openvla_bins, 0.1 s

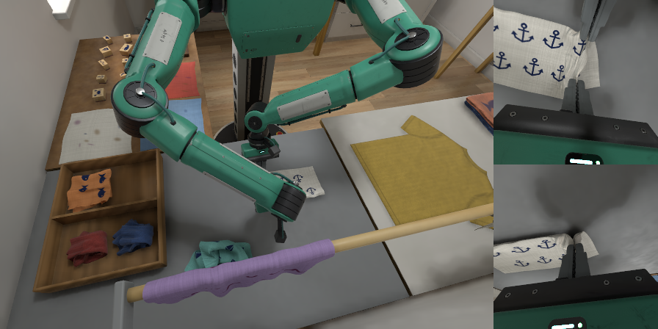R 64 110 731, -13 12 98, -97 18 -15, 2. L 48 36 776, 7 82 57, -97 19 -16, 2. Base. Camera 719, 3 -52 -85

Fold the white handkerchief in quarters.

127 129 130 128 128 128 7 128 131 130 128 128 128 1 128 128 128
